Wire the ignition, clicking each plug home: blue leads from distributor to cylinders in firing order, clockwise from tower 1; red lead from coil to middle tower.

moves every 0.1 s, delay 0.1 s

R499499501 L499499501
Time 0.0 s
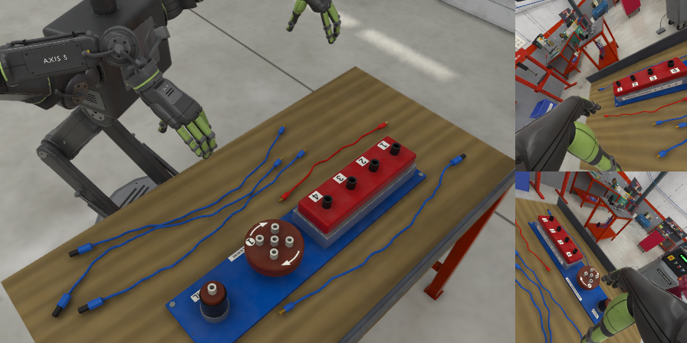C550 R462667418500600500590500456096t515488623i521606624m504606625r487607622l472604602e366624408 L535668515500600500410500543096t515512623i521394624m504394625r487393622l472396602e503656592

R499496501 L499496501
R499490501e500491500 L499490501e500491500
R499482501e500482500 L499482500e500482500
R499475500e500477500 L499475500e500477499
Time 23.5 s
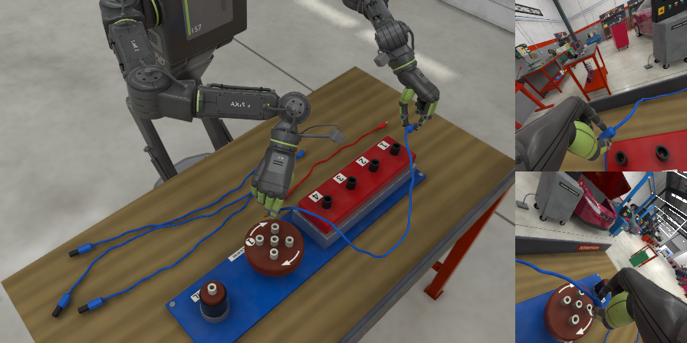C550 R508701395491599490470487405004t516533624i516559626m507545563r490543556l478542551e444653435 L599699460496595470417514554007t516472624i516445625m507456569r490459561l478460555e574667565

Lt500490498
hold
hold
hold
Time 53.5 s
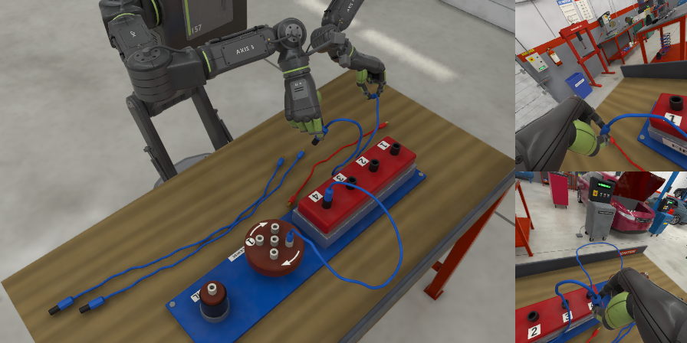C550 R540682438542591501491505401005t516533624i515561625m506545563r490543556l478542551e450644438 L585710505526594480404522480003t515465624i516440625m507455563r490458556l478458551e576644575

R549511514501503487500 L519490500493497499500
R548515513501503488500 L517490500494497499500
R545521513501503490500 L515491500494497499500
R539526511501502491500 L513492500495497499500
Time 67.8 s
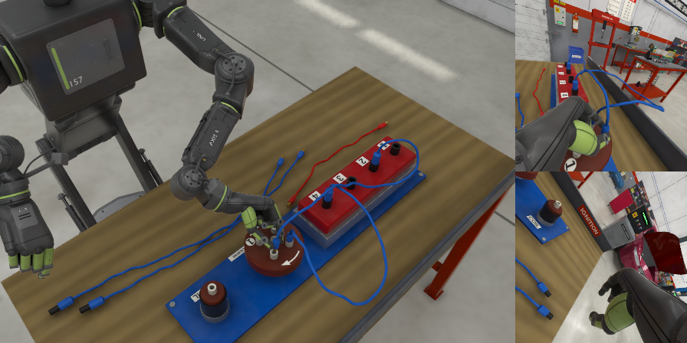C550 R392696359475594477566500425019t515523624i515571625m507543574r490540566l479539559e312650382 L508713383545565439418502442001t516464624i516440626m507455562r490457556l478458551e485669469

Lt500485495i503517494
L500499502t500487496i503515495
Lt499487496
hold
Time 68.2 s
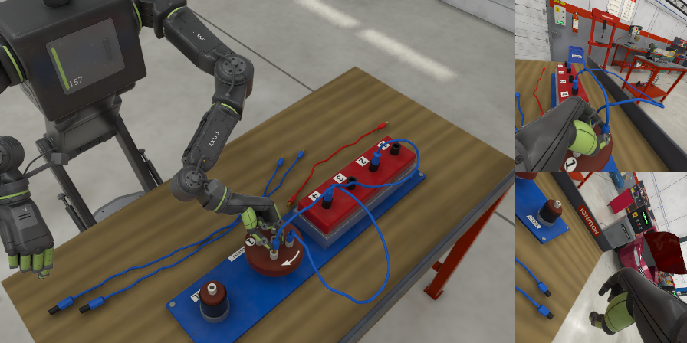C550 R392696359475594477566500425019t515523624i515571625m507543574r490540566l479539559e312650382 L508713383545565439418502442003t516465624i516440626m507455562r490456555l478458550e485669469

L499500502502500498500
L498500503504500497500e494506495
L498501502505500496500
L498502502504500497500
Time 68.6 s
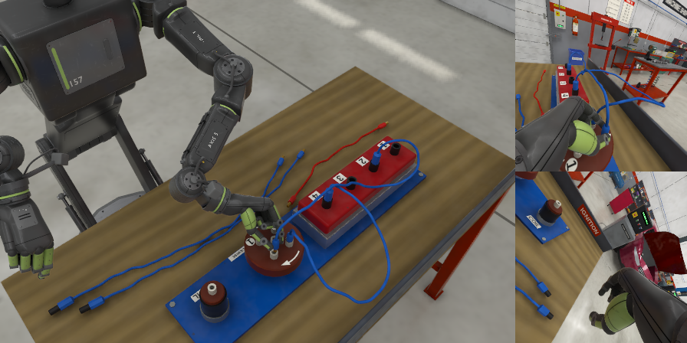C550 R392696359475594477566500425019t515523624i515571625m507543574r490540566l479539559e312650382 L508713383547566442419507442003t516465624i516440626m507455562r490456555l478458550e483671468

L499502502502500498500e496506499
L500504502
L500506502
L500505502
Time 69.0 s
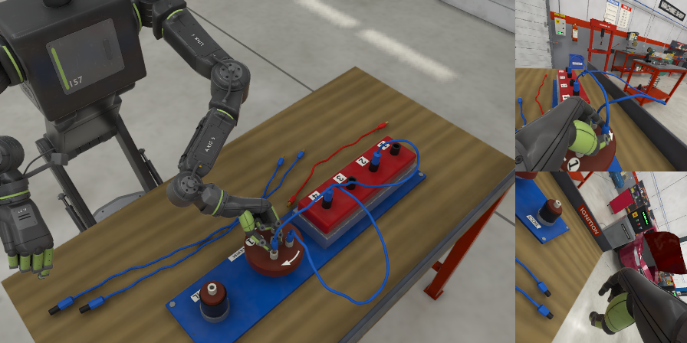C550 R392696359475594477566500425019t515523624i515571625m507543574r490540566l479539559e312650382 L508715384549567443419511443003t516465624i516440626m507455562r490456555l478458550e483673468

L500502501
hold
hold
L500501502
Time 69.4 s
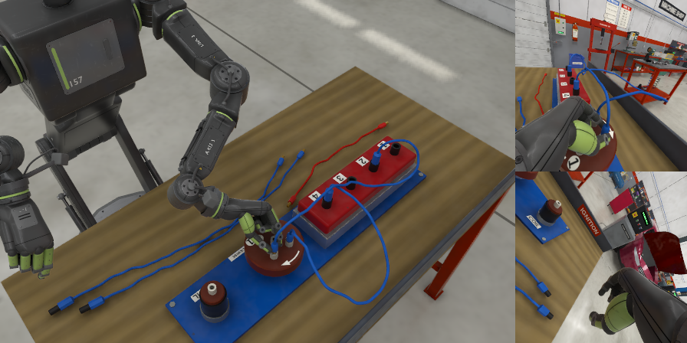C550 R392696359475594477566500425019t515523624i515571625m507543574r490540566l479539559e312650382 L508716384548567443419510443003t516465624i516440626m507455562r490456555l478458550e482674468

L500503502t501480492i503521491
L500504501t501479492i503523491e496509500
L499504501t501478491i503523490e496510501
L499506501t502476490i505525489
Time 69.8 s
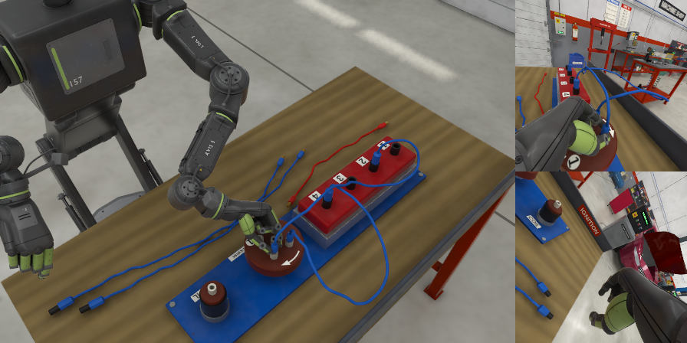C550 R392696359475594477566500425019t515523624i515571625m507543574r490540566l479539559e312650382 L508718384548567443419510443002t516464624i515440626m507455562r490456555l478458550e481677468

L499505501t501477491i503525489
L500506501t502475490i502528487
L499508501t502471486i506532484
Lt502467483i505536480
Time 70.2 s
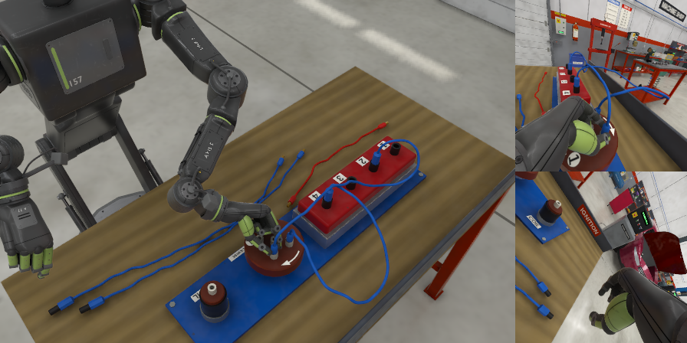C550 R392696359475594477566500425019t515523624i515571625m507543574r490540566l479539559e312650382 L507719384549566443419511442001t517464624i516440626m507455562r490456555l478458550e481678468

Lt503463480i508539477
Lt503460477i509543473
Lt503459476i509544471
hold
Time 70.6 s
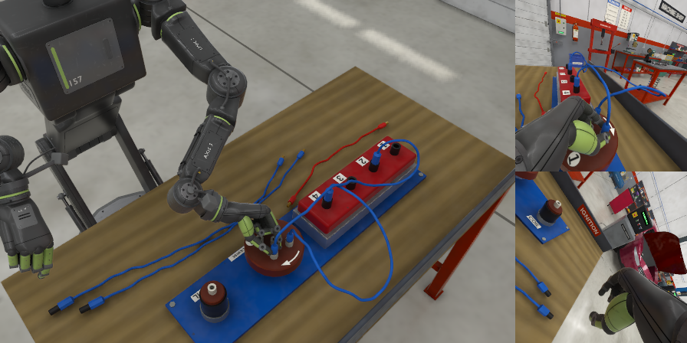C550 R392696359475594477566500425019t515523624i515571625m507543574r490540566l479539559e312650382 L507719384549566443419511442000t517462623i516439626m507455562r490456555l478458550e480678468

L500505501t503461477i510546470
L501500502
L501497502
L501497502
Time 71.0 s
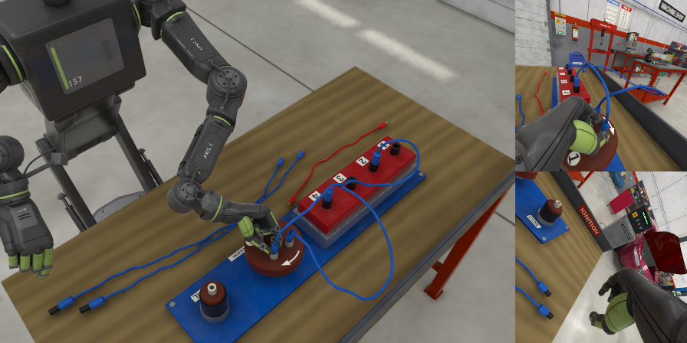C550 R392696359475594477566500425019t515523624i515571625m507543574r490540566l479539559e312650382 L507719383549566443419511443000t517460623i515438626m507455562r490456555l478458550e481677468

Lt503464479i510547471
Lt502471485i509541478m500499499
Lt500478490i507535484m500499498r499499499l500499499
Lt499485494i505528489m500499499
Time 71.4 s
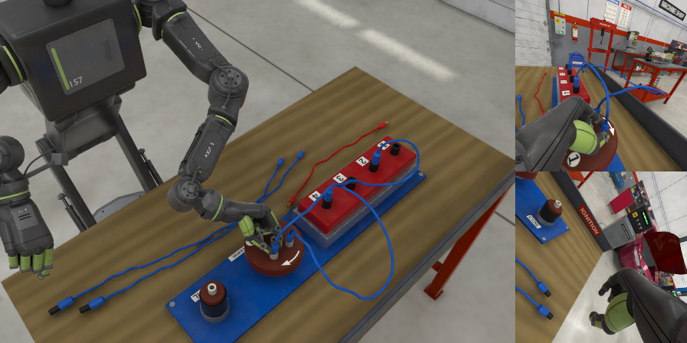C550 R392696359475594477566500425019t515523624i515571625m507543574r490540566l479539559e312650382 L507719384548567443419510443000t517461623i515438626m507455562r490456555l478458550e481677468

Lt499483493i505527489
Lt500480492i505524490m500500501r500501500l501501501
hold
hold
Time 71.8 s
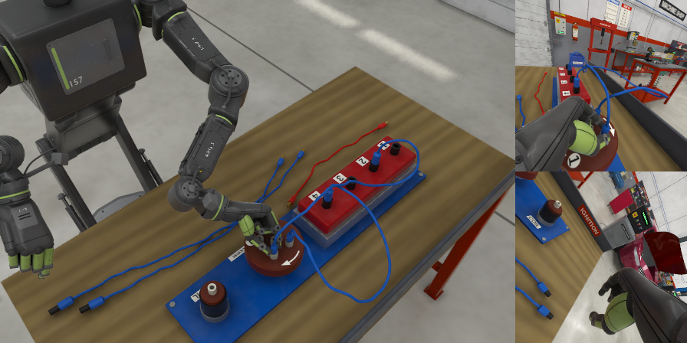C550 R392696359475594477566500425019t515523624i515571625m507543574r490540566l479539559e312650382 L508719384549567443419510443002t516465624i515440626m507454561r490456555l478458550e481677468

L500500501t500484494i503518493
L500501502t500495498i501506498
R501497502 L499497503t500501500i500499500l500499500
R503496502 L498492503501501500500t500503500i500497500
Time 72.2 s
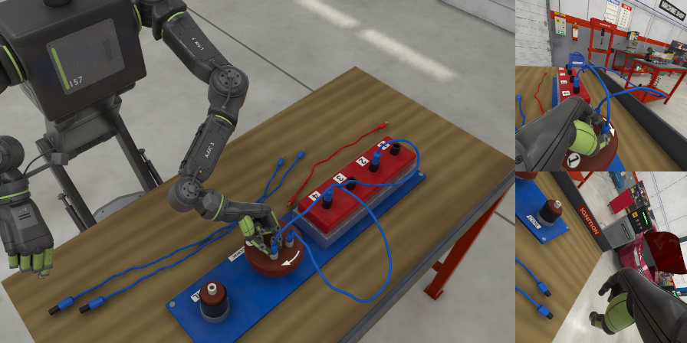C550 R392696359475594477566500425019t515523624i515571625m507543574r490540566l479539559e312650382 L508719384549567443419511443004t516465624i515439626m507454562r490457555l478458550e481677469

R507498503 L498485505503502499500t500505500i500496499
R511501504499499501500 L497479508506504499500t500509500i500493499m500501504r500500503l501502503
R515505506498498501500 L498473512509506499500t499508500m500503506r500501504l501504504
R519508507498498502500 L499468515512508498500t499505500m499500507r500502507l500502504e517478510
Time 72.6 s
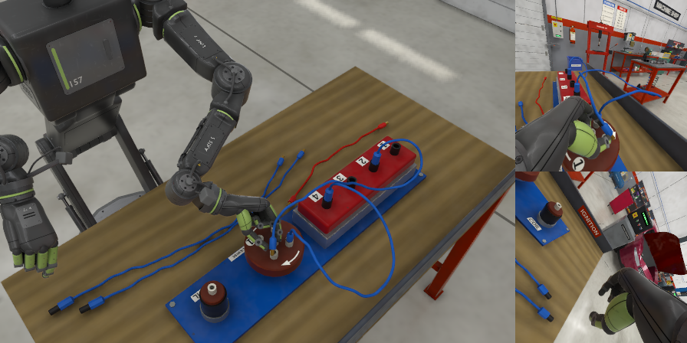C550 R396696360474594476567500426019t515523624i515571625m507543574r490540566l479539559e317649380 L506712386547570446416515447013t516472624i515433625m507455564r490457557l478459552e486673471

R523511507498498502500 L501463522515510498500i500499500m499500506r500501503l500501505e521472514
R525515508497498502500 L503463529516510498500i500501500m500500506r500502504e523470519
R526517509497498502500 L507470537516511497500m500501504r500502503l501501504
R526516508497498502500 L509481543516511497500m500501503r500502503
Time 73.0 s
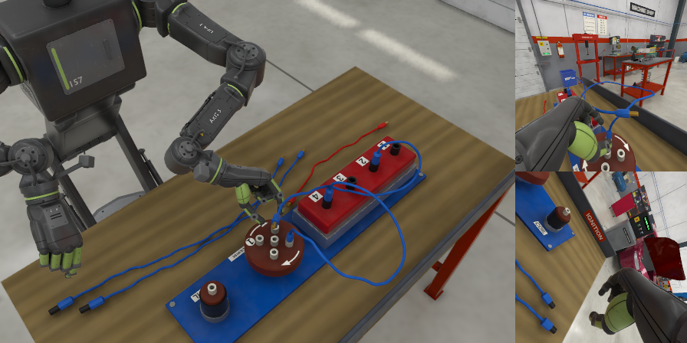C550 R406702363472592472569499428019t515523624i515571625m507543574r490540566l479539559e330651375 L507698396542579456411527465017t515475624i515431625m506456572r490459562l478461557e496661480

R525516508497497502500 L510498542516510498500m500500502r500500502
R523515508497497502500 L510513536517510498500
R519513506497498502500 L508521528517511498500r500499501l500500501
R516511505497498502500e525502498 L506523522516511498500e508497518
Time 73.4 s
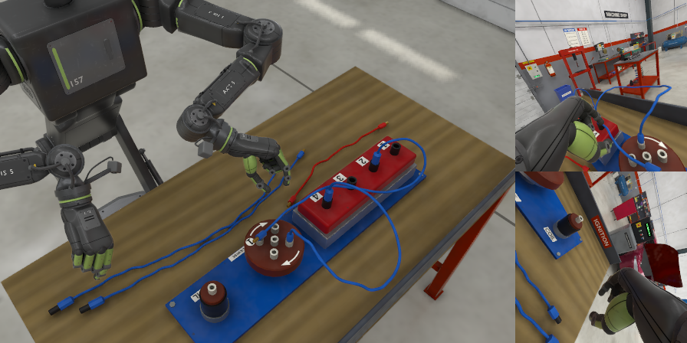C550 R417709365470590468572499430019t515523624i515571625m507543574r490540566l479539559e343654373 L511699413539587470408537488016t515475624i515431625m506457574r490460565l479461559e504659493

R514509504498498502500 L504522516514509498500r500500501
R512507504498498501500 L503518512512508498500
R509507504 L501516509509506498500
R507505503499499501500 L501512507506504499500
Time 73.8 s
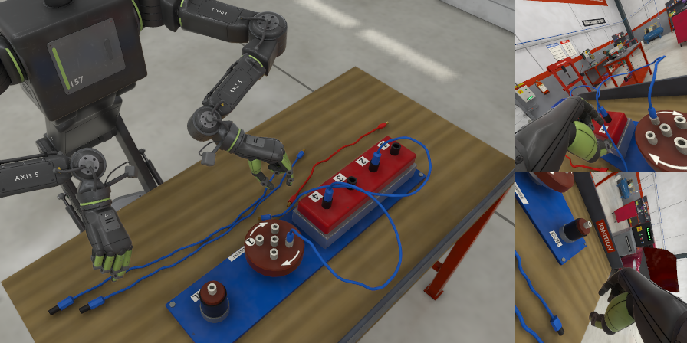C550 R423714366468588464573499432019t515523624i515571625m507543574r490540566l479539559e350655373 L513709420538591483409540508016t515475624i515431625m506457574r490460566l478461560e505659497

R505503502 L501508505
R502501502 L501504503
L500502502500500500500
R500499501
